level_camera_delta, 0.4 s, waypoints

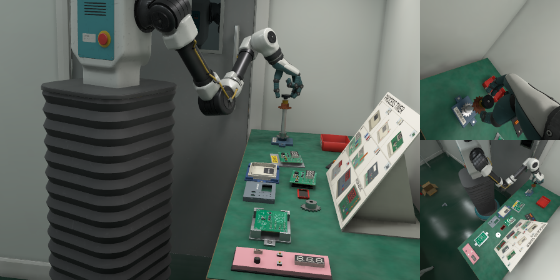R 291 279 1822, 0 100 0, 96 0 27, 44, tips 15 17 124, 24 76 125, 6 76 125, -10 40 66, -21 39 60. Base. Camera 464, 1 25 97, 100 -4 0

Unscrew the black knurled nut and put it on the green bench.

R499500501500495500487t500512500i500488500m500489500r500500499l499500499 B500500500
